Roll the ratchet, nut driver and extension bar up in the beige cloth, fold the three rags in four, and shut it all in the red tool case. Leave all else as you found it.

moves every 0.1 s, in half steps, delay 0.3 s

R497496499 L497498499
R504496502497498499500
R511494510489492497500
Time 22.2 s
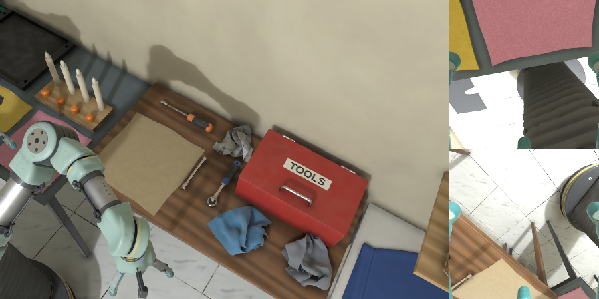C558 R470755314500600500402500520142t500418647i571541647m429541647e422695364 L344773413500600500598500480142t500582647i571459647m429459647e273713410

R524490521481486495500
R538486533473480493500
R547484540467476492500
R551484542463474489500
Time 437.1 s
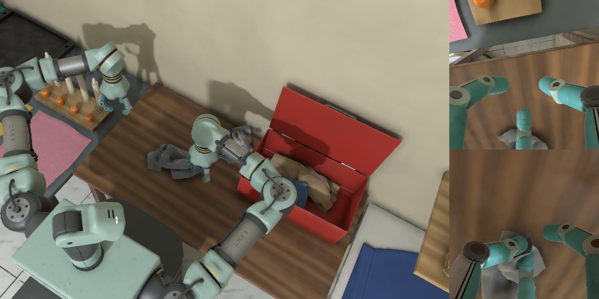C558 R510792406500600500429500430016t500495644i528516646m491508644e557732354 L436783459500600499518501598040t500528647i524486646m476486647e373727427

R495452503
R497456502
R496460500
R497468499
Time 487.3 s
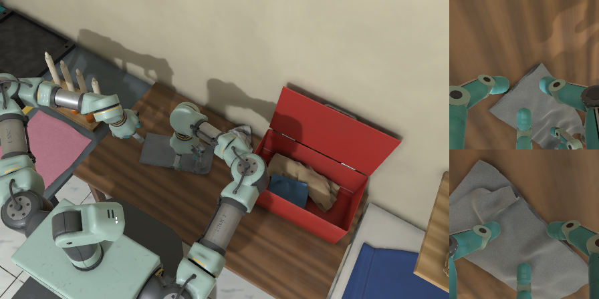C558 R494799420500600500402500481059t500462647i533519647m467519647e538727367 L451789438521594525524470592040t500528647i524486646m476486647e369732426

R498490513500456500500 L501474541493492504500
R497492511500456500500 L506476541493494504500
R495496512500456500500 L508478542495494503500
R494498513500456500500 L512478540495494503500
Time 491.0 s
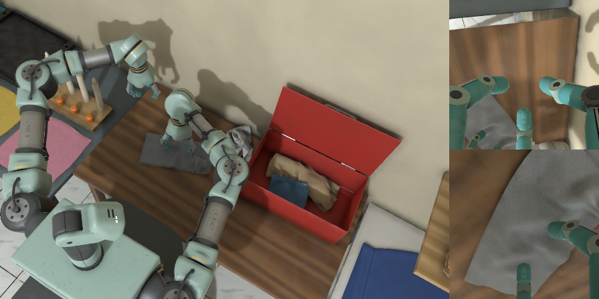C558 R490799433501600500482500402096t500407640i533519647m467519647e528741373 L459775471509598515509484598040t500528647i524486646m476486647e391721430

R496522498500496500500t500491494
R496524498t500491493
R496524498t500496496
R499522498t500498498
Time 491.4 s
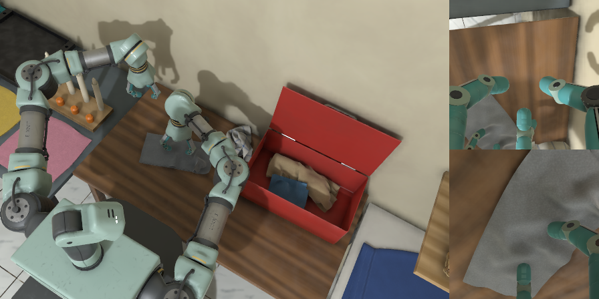C558 R490801433500600500483500401104t500396635i533519647m467519647e528742373 L459775471509598515509484598040t500528647i524486646m476486647e391721430

R501514497
hold
hold
hold
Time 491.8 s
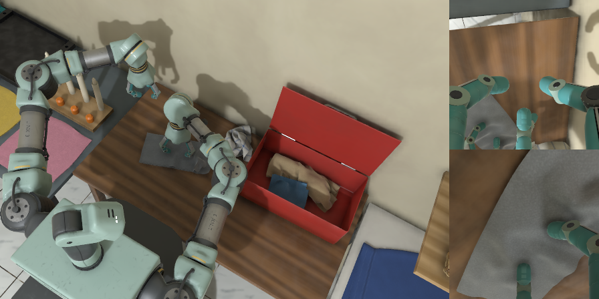C558 R489805433500600500484500401107t500391631i533519647m468519647e527745373 L459775471509598515509484598040t500528647i524486646m476486647e391721430

R501502497i492496501m508496501
hold
R501502497500500500500i491495501m509495501
Ri490495499m510495499
Ri491495499m508495499
Rm506497499
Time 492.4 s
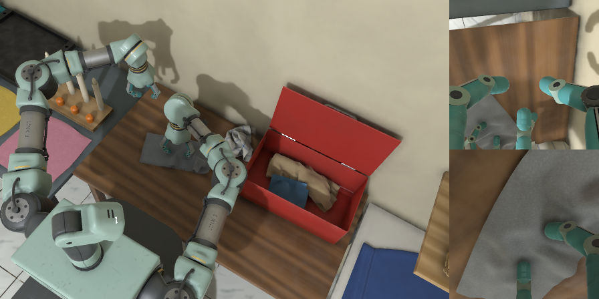C558 R489805433500600500484500401099t500391630i528516648m472516647e527745373 L459775471509598515509484598040t500528647i524486646m476486647e391721430

hold
Rt500499499
hold
hold
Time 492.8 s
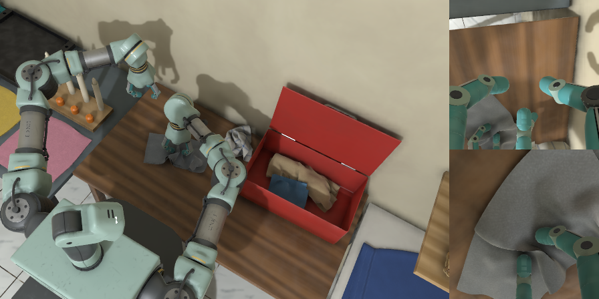C558 R489805433500600500484500401086t500391630i519511647m480511646e527745373 L459775471509598515509484598040t500528647i524486646m476486647e391721430

Ri491495498m509495499
Ri486492493m514492493
Ri486492493m514492493
Ri487493492m513492492
Ri488494492m512494492
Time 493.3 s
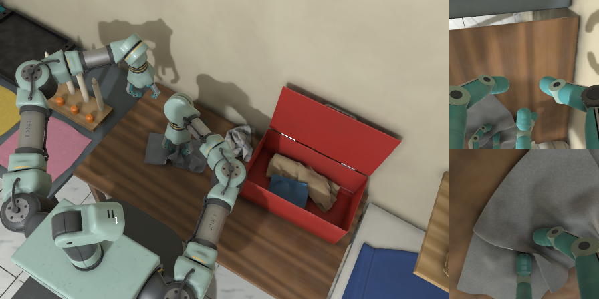C558 R489805433500600500484500401080t500390629i515508646m485509646e527745373 L459775471509598515509484598040t500528647i524486646m476486647e391721430

Ri487495492m513495492
Ri487496492m513496492
Rt500501501
Ri487497492
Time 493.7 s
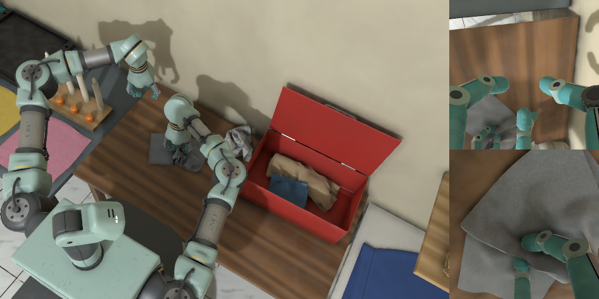C558 R489806433500600500484500401068t500390630i507500641m492500641e527746373 L459775471509598515509484598040t500528647i524486646m476486647e391721430

Rt500502502i486497492m514497493
hold
Rt500502501m514498492
Rm514498492
Rt500501501
R502494496t500501501
R502488496
R502478496
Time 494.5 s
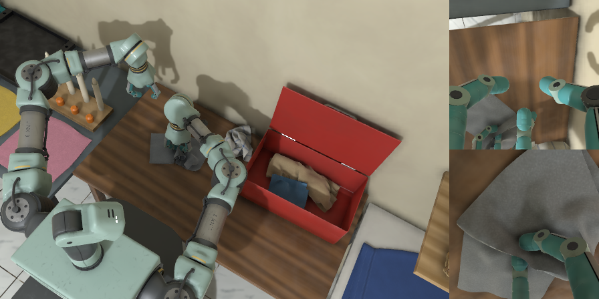C558 R489806433500600500484500401066t500393632i508498640m492499641e527746373 L459775471509598515509484598040t500528647i524486646m476486647e391721430

R501466497
R501454497500502500500
R501444497500504500500
R502438496500504500500
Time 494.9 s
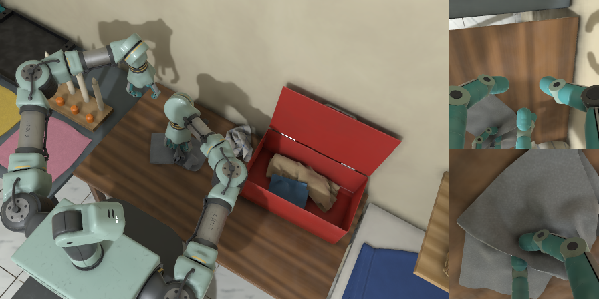C558 R490803433500600500484500401065t500394633i508498640m492499641e527744373 L459775471509598515509484598040t500528647i524486646m476486647e391721430

R502436496500506500500
R502434496500506500500
R502434496500506500500
R504434495503506501500
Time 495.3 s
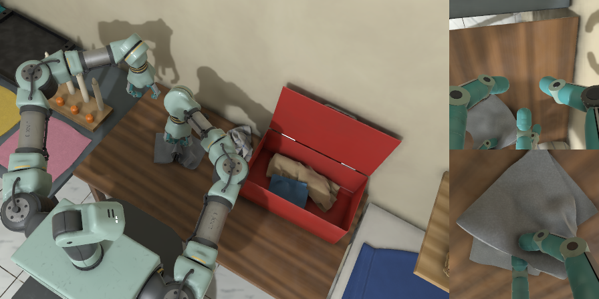C558 R490794433500600500481500402065t500394633i508498640m492499641e527737373 L459775471509598515509484598040t500528647i524486646m476486647e391721430

R506436494503508501500
R508436493502510499500
R510436494502510499500
R510438494503510498500e494454494
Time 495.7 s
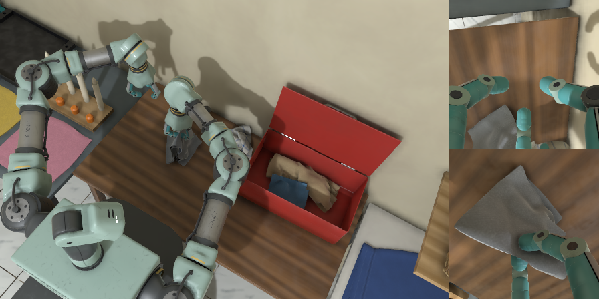C558 R490783433500600501477501403065t500394633i507498640m492499641e527730372 L459775471509598515509484598040t500528647i524486646m476486647e391721430

R509444495503510498500
R506454494503508498500
R504466495502506499500i486498492
R504478495
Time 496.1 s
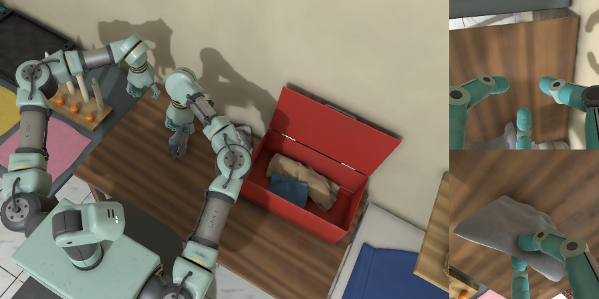C558 R492772433501600502472503404065t500394633i507498640m492499641e527722371 L459775471509598515509484598040t500528647i524486646m476486647e391721430

R502488496500502500500
hold
hold
hold
